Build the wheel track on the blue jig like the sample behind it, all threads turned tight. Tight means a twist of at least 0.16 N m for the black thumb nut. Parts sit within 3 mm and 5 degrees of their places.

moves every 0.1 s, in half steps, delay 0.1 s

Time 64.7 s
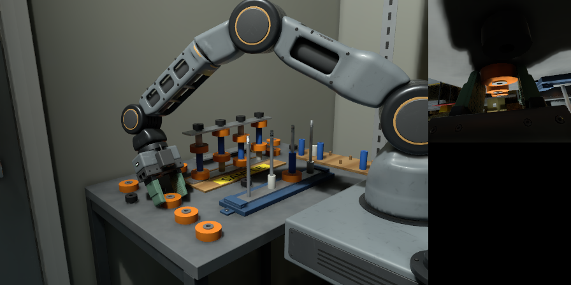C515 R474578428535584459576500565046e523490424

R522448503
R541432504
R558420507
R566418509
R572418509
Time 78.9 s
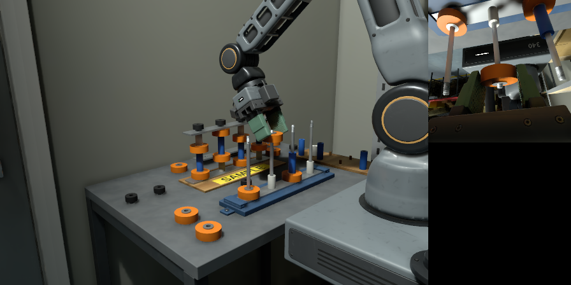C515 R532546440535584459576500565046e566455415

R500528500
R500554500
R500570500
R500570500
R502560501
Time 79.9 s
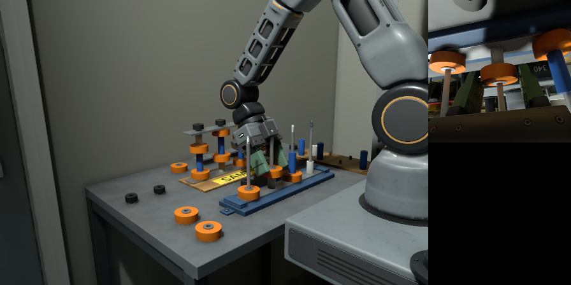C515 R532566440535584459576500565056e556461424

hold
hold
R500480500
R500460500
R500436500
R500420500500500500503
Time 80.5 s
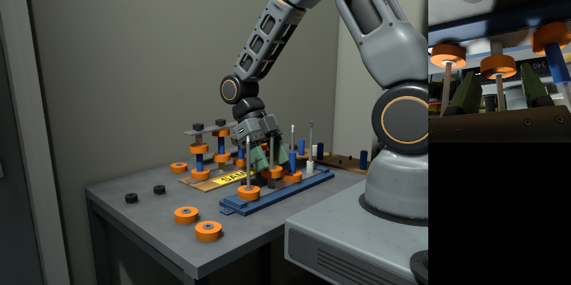C515 R532562440535584459576500565057e559459422

R500410500
R501412504
R505428526499498498500
R510448551499496498500
R514466579500496500500
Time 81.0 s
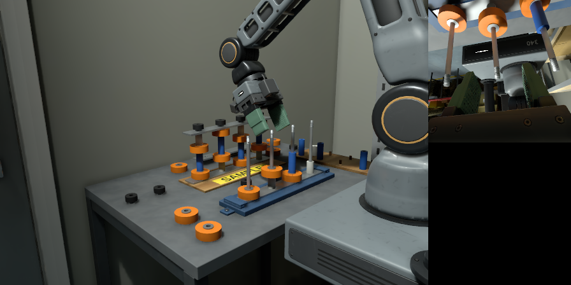C515 R532543441535585459576500565060e568454414

R517478597500496500500
R518488606500496500500
R518492608500494500500
R519494610500494500500
R520494608501494498500
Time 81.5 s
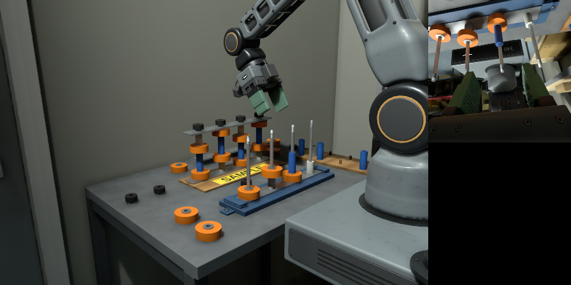C515 R536535466537584461573500568060e565458425

R519494610501494498500
R519494610500494500500
R519494610500494500500
R519496610502494501500
R519502610502494501500
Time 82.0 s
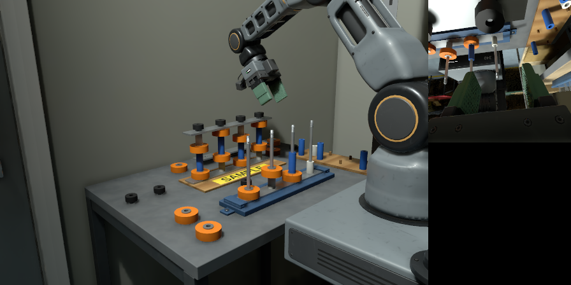C515 R541533494539584462570501572060e561469442

R519514604501494498500
R516540593501494498500
R512568577500494500500
R507590546500494500500
R504604522502494501500
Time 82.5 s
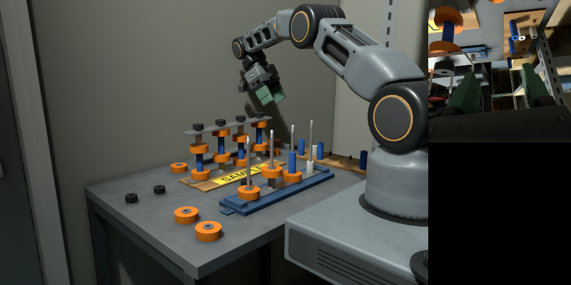C515 R545539519541584464566500575060e559490461

R500606506
R499598502502496501500
R500576500
R498550499500498500500
R500524500
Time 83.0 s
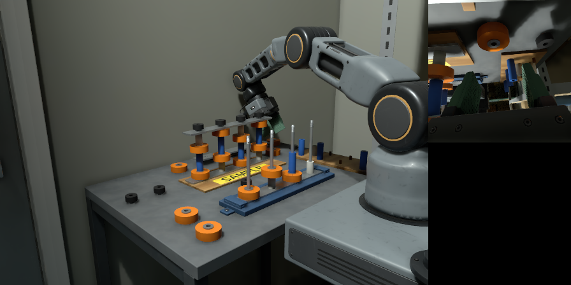C515 R545563522542584466563500577060e557500465

hold
R500500500
hold
hold
hold
R498510499
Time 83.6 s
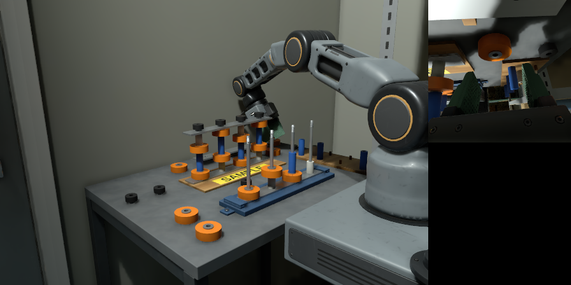C515 R545567522542584466563500578060e557501465

R498524499
R498540499
R498546499
R498538499
R498526499
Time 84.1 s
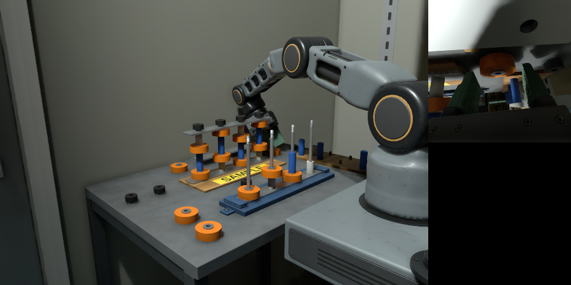C515 R544576522542584466563500578060e556505466

R500512500
hold
hold
R500500500500500500460
R500500500500500500460
R500500500500500500460
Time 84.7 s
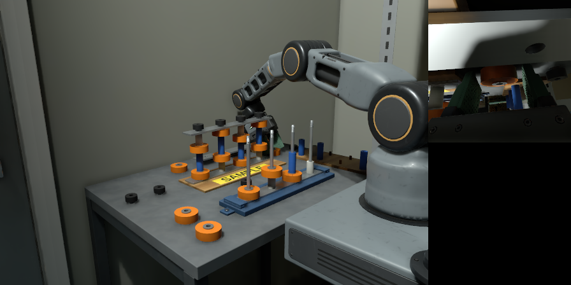C515 R544578522542584466563500578060e556507467

R500500500500500500460
R500500500500500500460
R500500500500500500490
R500500500500500500490
R500500500500500500490
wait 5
R500488500
R500470500
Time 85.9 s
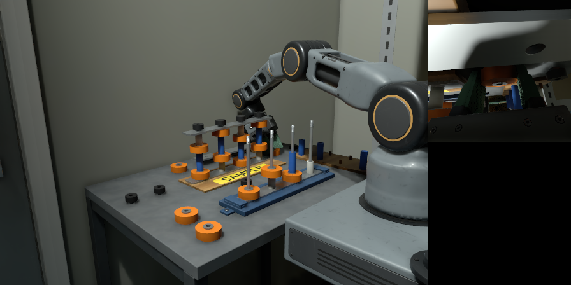C515 R544578522542584466563500578046e556507467

R500444500500502500500
R500422500
R500404500500504500500
R500398500500506500500
R501396498500506500500
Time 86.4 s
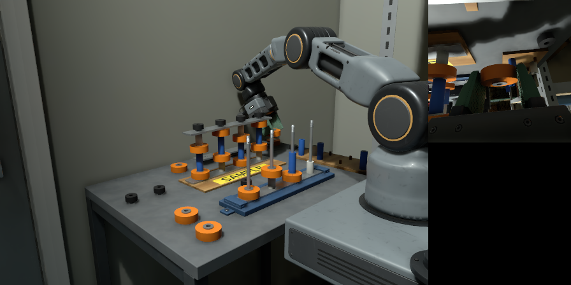C515 R544559522541584465565500576046e557499465

R502398492500506500500
R504404472500508500500
R509416448498508499500
R514438425498506499500
R517462409500506500500
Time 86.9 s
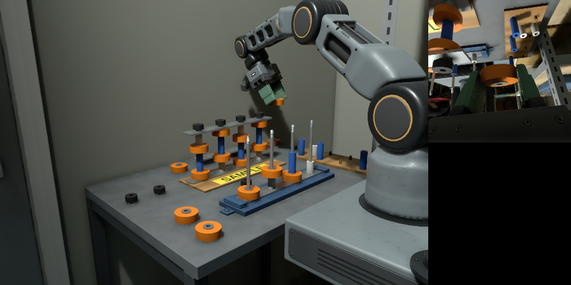C515 R546535515539584463569500572046e560486458

R518484399500508500500
R519498395498508499500
R521510396498508499500
R520516398500506500500
R519518403500506500500
